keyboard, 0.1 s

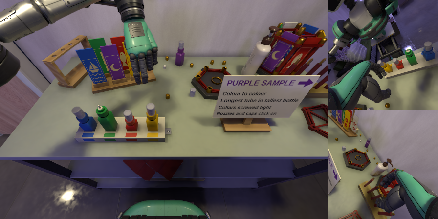R 526 172 369, 0 100 -1, -49 1 87, 38, tips 15 20 124, 23 73 125, 6 73 125, -10 40 66, -21 39 60. L -75 253 333, 0 100 1, -31 -1 95, 38, tips 15 -20 125, 24 -73 125, 6 -73 125, -10 -40 66, -21 -39 59. Base. Head 0 40. Camera 1221, 0 79 62, 100 0 0

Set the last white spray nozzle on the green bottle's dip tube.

B 4 -24 0.0
